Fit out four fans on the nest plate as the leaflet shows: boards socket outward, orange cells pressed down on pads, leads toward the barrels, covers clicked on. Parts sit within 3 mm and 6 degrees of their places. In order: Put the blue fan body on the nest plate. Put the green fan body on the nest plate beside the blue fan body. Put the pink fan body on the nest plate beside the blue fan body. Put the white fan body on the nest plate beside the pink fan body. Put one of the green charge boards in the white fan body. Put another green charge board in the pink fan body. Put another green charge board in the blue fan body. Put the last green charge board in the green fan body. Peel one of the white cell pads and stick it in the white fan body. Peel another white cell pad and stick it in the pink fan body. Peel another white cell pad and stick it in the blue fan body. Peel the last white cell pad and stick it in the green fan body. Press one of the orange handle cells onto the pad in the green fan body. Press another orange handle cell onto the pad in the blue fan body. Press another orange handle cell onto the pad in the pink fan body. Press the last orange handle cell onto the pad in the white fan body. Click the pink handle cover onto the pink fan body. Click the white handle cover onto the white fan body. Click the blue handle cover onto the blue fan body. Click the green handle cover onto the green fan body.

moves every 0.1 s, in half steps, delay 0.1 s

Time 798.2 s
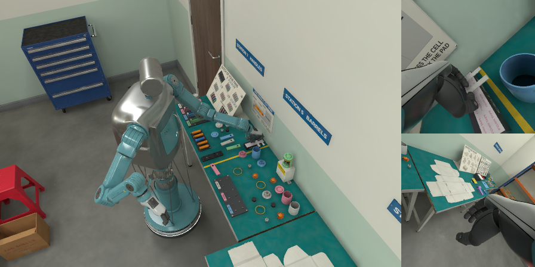C545 R430801418501600500574500432038t515520625i521573625m504573625e360800449 L566877596500600500406500466006t518468606i518438608m507456574e477819619

Li501505500
Lt500502500i500505500
Li501505500
Lt500501500i500501500
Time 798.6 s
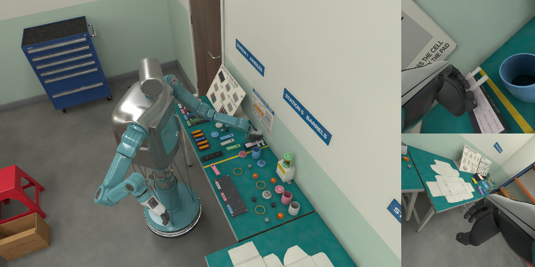C545 R430801418501600500574500432038t515520625i521573625m504573625e360800449 L566877596500600500406500466002t518467607i518443608m507456574e477819619

Lt500498499i500501499m500500499
Lt500496498i500502498m500500497
hold
Lt501496498i501504498m500500497
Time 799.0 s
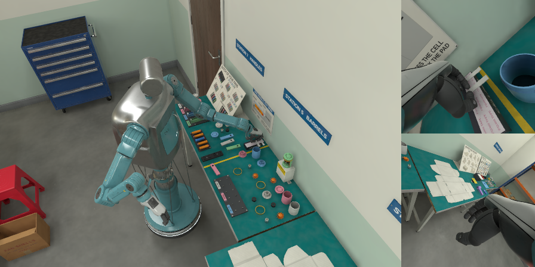C545 R430801418501600500574500432038t515520625i521573625m504573625e360800449 L566877596500600500406500466002t517466606i519443608m507456572e477819619

Lm500500497
Lm500500497
Lm500500497
hold
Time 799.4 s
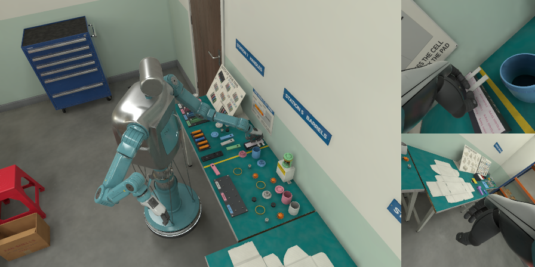C545 R430801418501600500574500432038t515520625i521573625m504573625e360800449 L566877597500600500406500466001t518466606i519443608m507456568e477819619

L499500498m500500497
L499494498
L500486500
L501482502
L498482501
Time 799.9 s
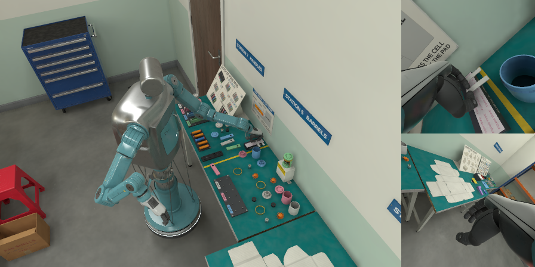C545 R430801418501600500574500432038t515520625i521573625m504573625e360800449 L566875596500600500406500466001t518466606i519443608m507456566e477819619

L485480510500504500500
L469476522501508502500
L454480532503516500500
L443488538504526502500
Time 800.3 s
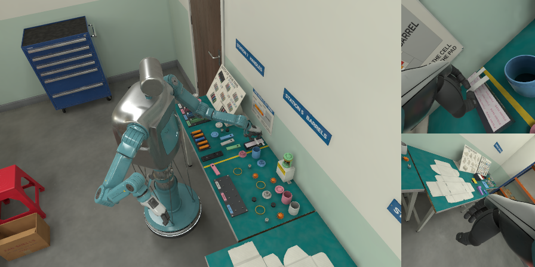C545 R430801418501600500574500432038t515520625i521573625m504573625e360800449 L562871599500600500405500470001t518466606i519444608m507456566e471822627

L431494546505534503500
L423494551506536500500
L415498555506536500500
L411500559506536500500
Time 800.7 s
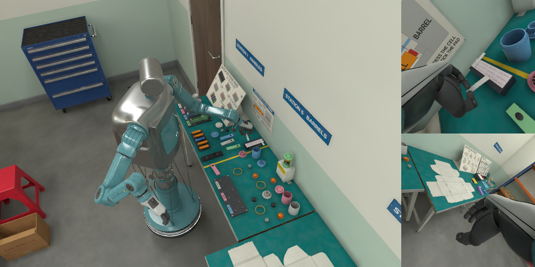C545 R430801418501600500574500432038t515520625i521573625m504573625e360800449 L546869609501600505400501494001t518466606i519444608m507456566e457824646

L408500561506536500500
L408498561506534500500
L408498561504534502500
L408500561504534502500e435422599
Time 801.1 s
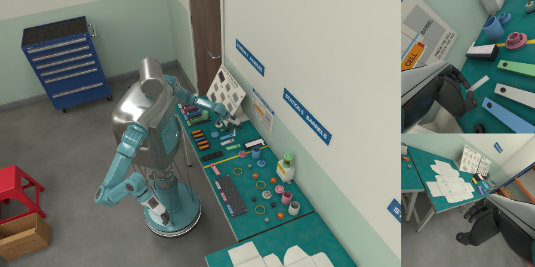C545 R430801418501600500574500432038t515520625i521573625m504573625e360800449 L529869621502600508401501517001t518466606i519444608m507456566e444819662

L408500561506534500500e438410591
L408500561504534499500e441402578
L409500560504534499500e443398565
L411500559506532498500e447398551
